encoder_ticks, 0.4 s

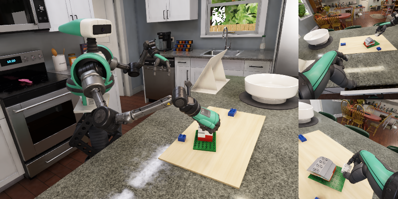R joints 21 54 17 79 63 -75 13, 517 -548 1030, 16 38 -91, 91 -41 -1, 12, tips 16 29 124, 15 68 125, 7 44 63, -10 42 56, -22 41 51. L joints 60 28 -41 118 65 -84 53, 419 -39 1147, -21 -44 -87, -90 44 -1, 51, tips 15 -2 124, 15 -92 125, 6 -43 74, -10 -40 66, -21 -39 60. Torso joints 313. Base. Camera 212 -1261 1468, 9 93 -36, 99 -12 -7
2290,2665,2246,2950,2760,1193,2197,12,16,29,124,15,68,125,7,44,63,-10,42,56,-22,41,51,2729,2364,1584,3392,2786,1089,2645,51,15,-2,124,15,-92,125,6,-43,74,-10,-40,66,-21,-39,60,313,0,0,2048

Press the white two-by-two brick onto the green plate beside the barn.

2274,2626,2231,2914,2749,1252,2154,0,20,68,104,23,28,105,7,45,63,-10,43,56,-21,41,51,2729,2364,1585,3392,2787,1090,2644,51,15,-2,124,15,-91,125,6,-44,73,-10,-40,67,-21,-39,60,313,0,0,2048
